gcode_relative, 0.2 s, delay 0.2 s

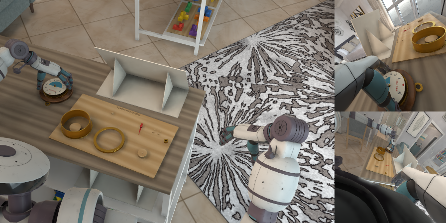R 418 -698 1083, 0 1 -100, 64 77 1, 119, tips 21 -14 152, 30 130 154, 6 130 154. L 852 116 902, 1 -1 -100, -20 98 -1, 119, tips 21 13 152, 34 -129 154, 9 -130 154. Base. Camera -320 -405 2143, 65 -2 -76, 4 -100 6

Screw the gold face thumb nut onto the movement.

T2 G91 G1 X0.0 Y0.1 Z11.4
